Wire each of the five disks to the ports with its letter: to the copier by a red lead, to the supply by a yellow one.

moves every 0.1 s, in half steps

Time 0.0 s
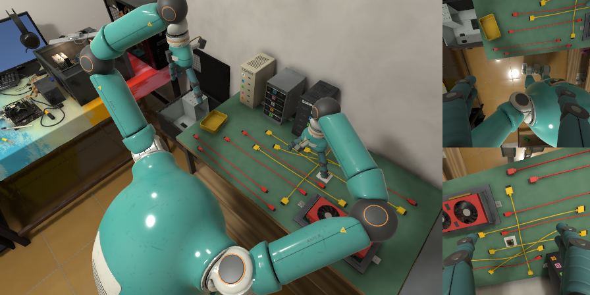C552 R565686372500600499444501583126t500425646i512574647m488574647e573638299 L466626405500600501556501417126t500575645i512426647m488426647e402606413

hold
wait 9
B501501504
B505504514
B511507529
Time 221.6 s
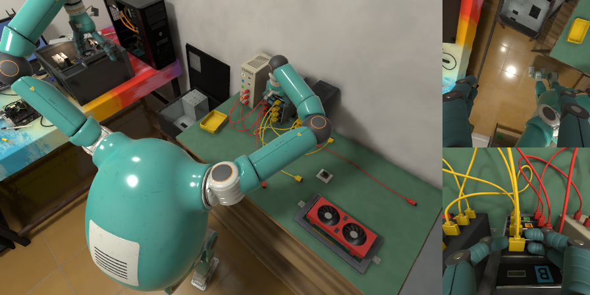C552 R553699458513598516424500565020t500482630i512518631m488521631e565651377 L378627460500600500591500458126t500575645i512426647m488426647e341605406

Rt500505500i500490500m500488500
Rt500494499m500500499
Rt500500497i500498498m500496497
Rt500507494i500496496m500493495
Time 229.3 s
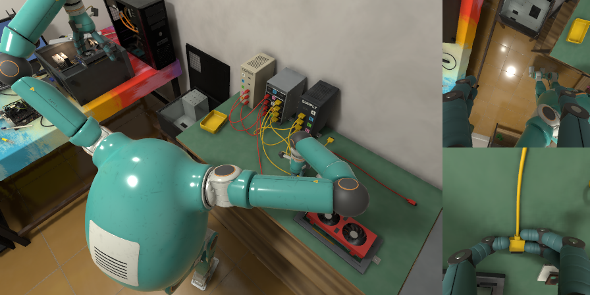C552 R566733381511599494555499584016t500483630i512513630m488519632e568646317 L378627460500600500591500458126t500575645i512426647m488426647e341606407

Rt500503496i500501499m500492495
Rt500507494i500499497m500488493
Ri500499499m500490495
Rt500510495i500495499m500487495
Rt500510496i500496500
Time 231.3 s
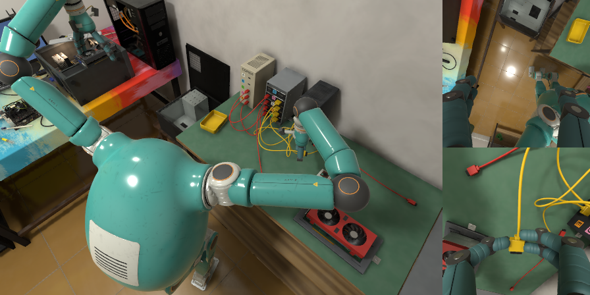C552 R565700393513599497520500598015t500483629i512512629m488517631e569644320 L378627460500600500591501458126t500575645i512426647m488426647e341605406

R499452569501434498500t500508496i500499500m500488495
R499456569501434498500t500507496m500488494
R498464566500434500500
R498472566500436500500e505496556
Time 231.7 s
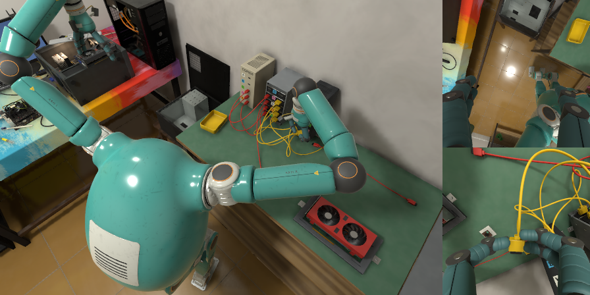C552 R565690408512599504469500595015t500483629i512512629m488517631e572644333 L378627460500600500591501458126t500575645i512426647m488426647e341605406

R500480567501436498500
R503488571502434496500
R511498567501444498500
R519508562501460498500
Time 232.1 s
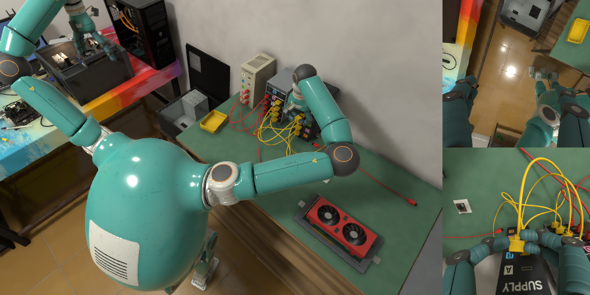C552 R566688424510599510430500571015t500483629i512512629m488517631e572645346 L378627460500600500591501458126t500575645i512426647m488426647e341605406

R525512549501476498500
R525508532
R518502518
hold
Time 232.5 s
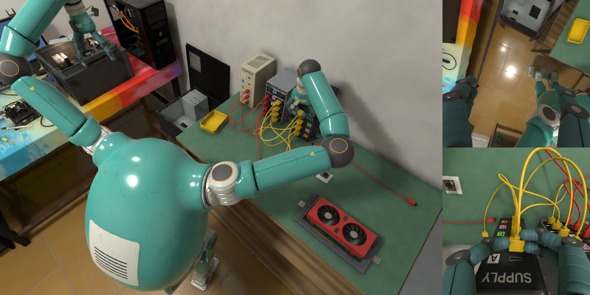C552 R571689432509599511423500563015t500483629i512512629m488517631e572647353 L378627460500600500591500458126t500575645i512426647m488426647e341605406

hold
hold
R505502504500498500500
R508502508498496499500
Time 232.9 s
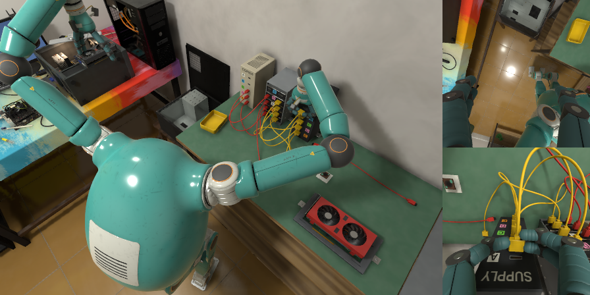C552 R571689432509599511422500563015t500483629i512512629m488517631e572647353 L378627460500600500591500458126t500575645i512426647m488426647e341605406

R508502508
R508500508
R508498508
R506498507
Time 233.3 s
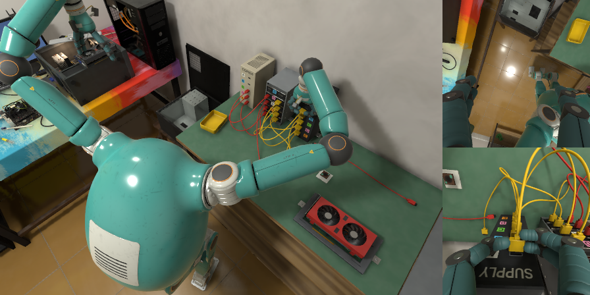C552 R573690434509599510422501562015t500483629i512512629m488517631e572647355 L378627460500600500591500458126t500575645i512426647m488426647e341605406

R506500507
R508500508t500508496e497494501
Rt500509495i500497499m500487493
Rt500510494i500496498m500486492
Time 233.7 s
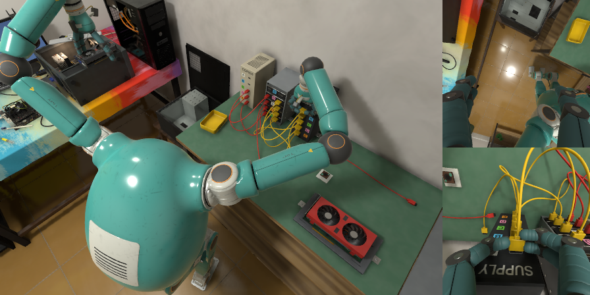C552 R574689435509599510421501562015t500483629i512513629m488517631e571646356 L378627459500600500591500458126t500575645i512426647m488426647e341606406

Rt500511494m500485492
hold
hold
R508502508
R511502511
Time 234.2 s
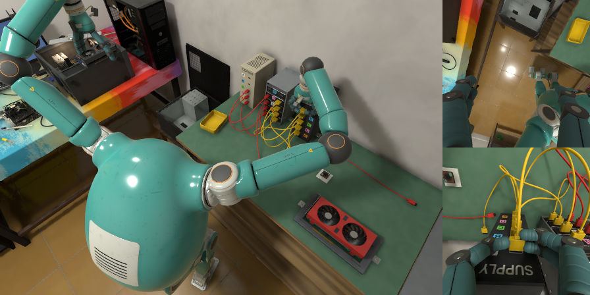C552 R574689435509599510421501562015t500483629i512513629m488517631e571646356 L378626459500600501591500458126t500575645i512426647m488426647e341606406

R514500514
R517502516
R515502515
R517502516i500493497m500487494
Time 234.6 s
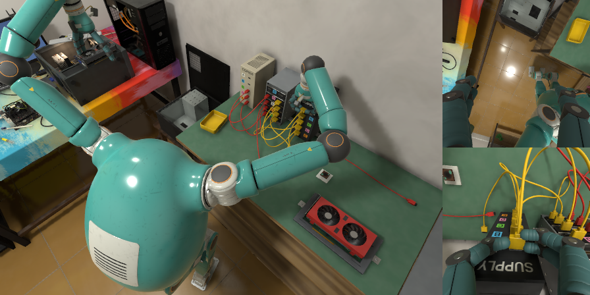C552 R575689436509599510421501562016t500483629i512514629m488517631e571646357 L378626459500600501591500458126t500575645i512426647m488426647e341606406

R517502516
R514502514503500499500
R511502511
R507502505
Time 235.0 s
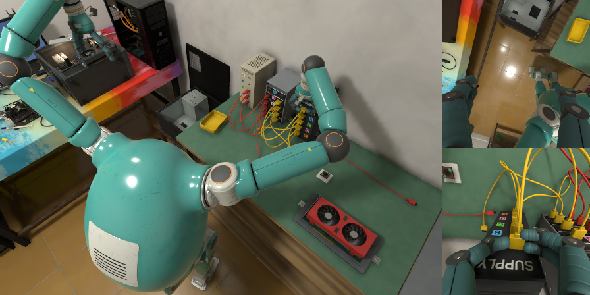C552 R575689436509599510421501561016t500482629i512513629m488517631e571647358 L378626459500600501591500458126t500575645i512426647m488426647e341606406

R502502501
R497502497
R495502496
Ri500494497
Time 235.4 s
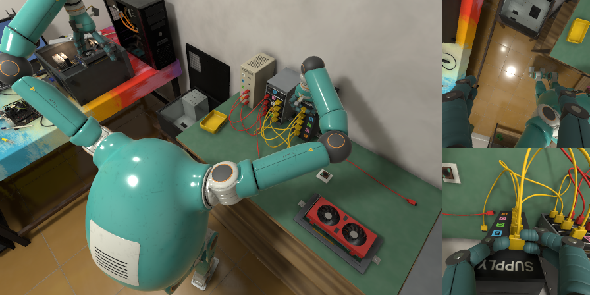C552 R575689436510599511421501562015t500482629i512513629m488517631e571646356 L378627460500600500591500458126t500575645i512426647m488426647e341606407

hold
Rt500511493i500494497
R500500500500500500500
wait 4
Rt500506497i500497499m500493498
Rt500500499i500499500m500499500
Rt500498500i500501500m500501500
Rt500497500i500503500m500503500
Rt500496500i500504500m500504500
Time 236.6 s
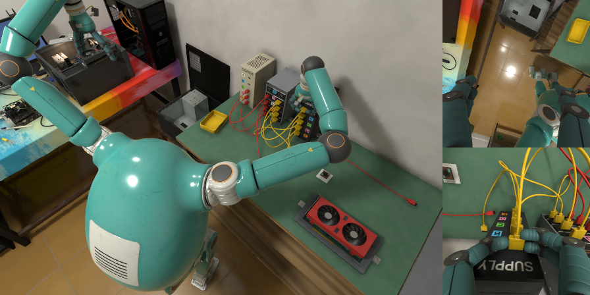C552 R575689436510599511421501562019t500480629i512514629m488519632e571646356 L378627460500600500591500458126t500575645i512426647m488426647e341606406

Rt500492501i500510500m500508499
Rt500494500i500509501m500506499
Rt500497500
Rm500501500
